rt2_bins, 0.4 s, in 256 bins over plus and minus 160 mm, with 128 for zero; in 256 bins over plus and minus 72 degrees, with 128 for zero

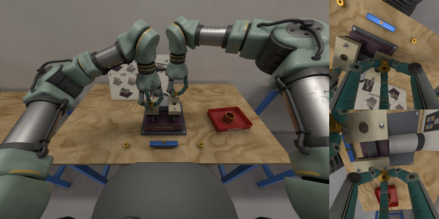R 542 -49 206, -1 0 -100, 82 -58 0, 21, tips 0 -19 146, 16 10 146, -16 9 145. L 465 61 206, 0 0 -100, -82 57 1, 21, tips 0 20 146, 16 -9 145, -16 -9 146. Base. Head 0 45. Camera 109 0 530, 70 0 -71, 0 -100 0

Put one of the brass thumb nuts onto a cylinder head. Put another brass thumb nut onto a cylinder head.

0 128 128 128 128 128 128 243 128 128 128 128 128 128 128 128 128 128 128 128 128 128 128 244 128 128 128 128 128 128 128 128 128 128 128 128 128 128
